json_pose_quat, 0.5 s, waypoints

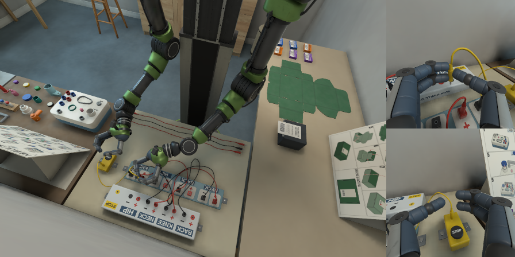R 477 -284 112, 96 -27 -7, -26 -96 4, 18, tips 0 -18 130, 12 17 131, -12 17 131. L 534 -90 124, 94 -34 -8, -35 -93 -6, 4, tips 0 11 130, 12 -10 131, -12 -9 131. Base. Camera 664 124 810, -52 -10 -85, -28 96 6
{"right": {"position": [0.477, -0.284, 0.112], "rotation": [0.105, 0.726, -0.084, 0.674], "gripper": 0.018, "thumb": [0.000, -0.018, 0.130], "index": [0.012, 0.017, 0.131], "middle": [-0.012, 0.017, 0.131]}, "left": {"position": [0.534, -0.090, 0.124], "rotation": [0.099, 0.721, -0.151, 0.669], "gripper": 0.004, "thumb": [0.000, 0.011, 0.130], "index": [0.012, -0.010, 0.131], "middle": [-0.012, -0.009, 0.131]}, "base": [0.000, 0.000, 0.000]}

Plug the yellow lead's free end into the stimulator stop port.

{"right": {"position": [0.476, -0.284, 0.112], "rotation": [0.105, 0.726, -0.084, 0.675], "gripper": 0.017}, "left": {"position": [0.582, -0.163, 0.119], "rotation": [0.135, 0.729, -0.218, 0.635], "gripper": 0.001, "thumb": [0.000, 0.005, 0.126], "index": [0.012, -0.005, 0.129], "middle": [-0.012, -0.004, 0.129]}, "base": [0.000, 0.000, 0.001]}
